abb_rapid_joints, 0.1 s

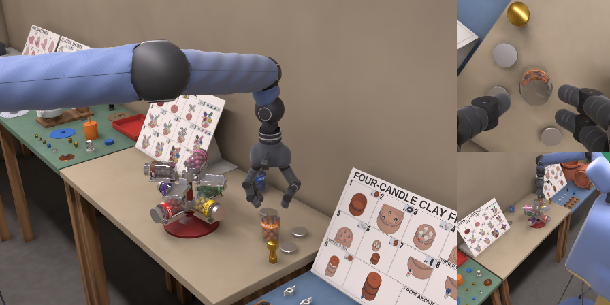R joints 101 49 -117 81 -73 9 -6, 849 -489 127, 0 0 -100, -61 79 0, 52, tips 0 -38 176, 15 37 178, -15 37 178. Torso joints 745. Base. Camera -6 -1582 899, 50 76 -41, 82 -57 -5
MoveAbsJ [100.8,49.0,-116.6,81.3,-72.8,9.2,-5.6], vmax, fine, tool0;
g_MoveTo 51.9;
Set_thumb [0.0,-37.8,176.3];
Set_index [15.2,36.6,178.2];
Set_middle [-15.2,36.6,177.7];
Set_torso [744.6];
Set_base [0.0,0.0,0.0];

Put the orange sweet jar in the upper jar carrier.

MoveAbsJ [100.1,48.3,-118.4,80.7,-70.8,9.4,-5.8], vmax, fine, tool0;
g_MoveTo 52.0;
Set_thumb [0.0,-37.6,176.3];
Set_index [15.2,36.7,178.1];
Set_middle [-15.2,36.9,178.1];
Set_base [-0.1,0.0,0.0];
